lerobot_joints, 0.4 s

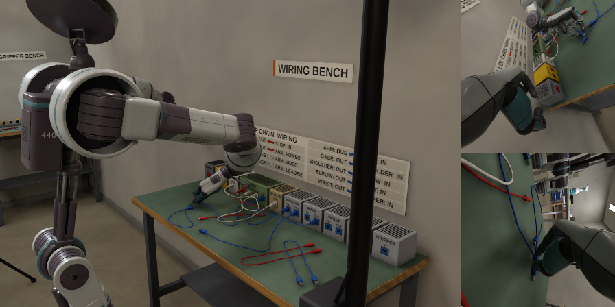R joints 87 1 -118 55 -25 72 7, 583 240 32, -9 69 -71, -99 -12 1, 1, tips 21 43 153, 24 75 155, 9 54 86. L joints 109 64 -124 66 -30 47 71, 761 582 205, 37 10 -92, -27 96 -1, 15, tips 24 -34 133, 26 -83 135, 9 -54 93. Torso joints 557. Base. Camera -370 -1276 739, 58 77 -27, 80 -60 -2
{"right_j1.pos": 86.7, "right_j2.pos": 0.6, "right_j3.pos": -118.0, "right_j4.pos": 55.4, "right_j5.pos": -24.5, "right_j6.pos": 71.7, "right_j7.pos": 7.2, "right_grip.pos": 1, "right_thumb_x.pos": 21.1, "right_thumb_y.pos": 43.1, "right_thumb_z.pos": 153.0, "right_index_x.pos": 23.7, "right_index_y.pos": 74.7, "right_index_z.pos": 155.0, "right_middle_x.pos": 9.0, "right_middle_y.pos": 54.3, "right_middle_z.pos": 86.1, "left_j1.pos": 109.3, "left_j2.pos": 63.9, "left_j3.pos": -124.2, "left_j4.pos": 66.2, "left_j5.pos": -30.4, "left_j6.pos": 46.9, "left_j7.pos": 71.3, "left_grip.pos": 12, "left_thumb_x.pos": 24.4, "left_thumb_y.pos": -33.6, "left_thumb_z.pos": 133.3, "left_index_x.pos": 25.5, "left_index_y.pos": -83.1, "left_index_z.pos": 135.5, "left_middle_x.pos": 8.7, "left_middle_y.pos": -54.2, "left_middle_z.pos": 92.7, "t1.pos": 556.7, "forward.pos": 0.0, "left.pos": 0.0, "turn_left.pos": 0.0}

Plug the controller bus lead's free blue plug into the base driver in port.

{"right_j1.pos": 88.1, "right_j2.pos": 1.4, "right_j3.pos": -117.5, "right_j4.pos": 57.6, "right_j5.pos": -24.4, "right_j6.pos": 71.5, "right_j7.pos": 8.5, "right_grip.pos": 0, "right_thumb_x.pos": 22.1, "right_thumb_y.pos": 49.2, "right_thumb_z.pos": 152.0, "right_index_x.pos": 24.9, "right_index_y.pos": 68.0, "right_index_z.pos": 153.7, "right_middle_x.pos": 9.0, "right_middle_y.pos": 54.3, "right_middle_z.pos": 80.9, "left_j1.pos": 109.2, "left_j2.pos": 63.9, "left_j3.pos": -124.2, "left_j4.pos": 66.1, "left_j5.pos": -30.4, "left_j6.pos": 46.9, "left_j7.pos": 71.3, "left_grip.pos": 12, "left_thumb_x.pos": 24.9, "left_thumb_y.pos": -33.8, "left_thumb_z.pos": 133.3, "left_index_x.pos": 25.4, "left_index_y.pos": -83.6, "left_index_z.pos": 135.0, "left_middle_x.pos": 8.7, "left_middle_y.pos": -54.1, "left_middle_z.pos": 92.8, "t1.pos": 556.7, "forward.pos": 0.0, "left.pos": 0.0, "turn_left.pos": 0.0}
